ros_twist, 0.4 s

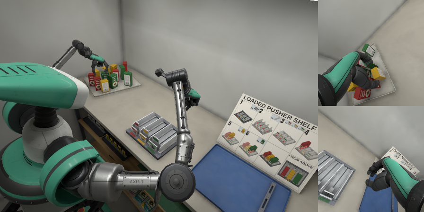R 542 -237 280, -1 1 -100, 100 0 -1, 15, tips 16 32 124, 23 61 126, 7 62 125, -10 40 66, -21 39 60. L 543 465 182, -1 -1 -100, -98 18 0, 60, tips 15 -10 124, 24 -85 126, 6 -84 125, -10 -40 66, -21 -39 60. Base. Camera -18 -588 772, 60 53 -60, 70 -72 6

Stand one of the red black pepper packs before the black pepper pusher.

right_twist: {linear: {x: 0.000, y: 0.000, z: 0.000}, angular: {x: 0.00, y: 0.00, z: 0.00}}
right_gripper: {position: 0.015}
right_thumb: {thumb_x: 0.000, thumb_y: 0.000, thumb_z: 0.000}
right_index: {index_x: 0.000, index_y: 0.000, index_z: 0.000}
right_middle: {middle_x: 0.000, middle_y: 0.000, middle_z: 0.000}
right_ring: {ring_x: 0.000, ring_y: 0.000, ring_z: 0.000}
right_little: {little_x: 0.000, little_y: 0.000, little_z: 0.000}
left_twist: {linear: {x: 0.027, y: 0.147, z: -0.073}, angular: {x: -0.01, y: 0.01, z: -0.29}}
left_gripper: {position: 0.056}
left_thumb: {thumb_x: 0.000, thumb_y: 0.001, thumb_z: 0.000}
left_index: {index_x: 0.000, index_y: 0.000, index_z: 0.000}
left_middle: {middle_x: 0.000, middle_y: 0.006, middle_z: 0.000}
left_ring: {ring_x: 0.000, ring_y: -0.002, ring_z: 0.000}
left_little: {little_x: -0.001, little_y: 0.000, little_z: 0.002}
cmd_vel: {linear: {x: 0.000, y: 0.000}, angular: {z: 0.000}}
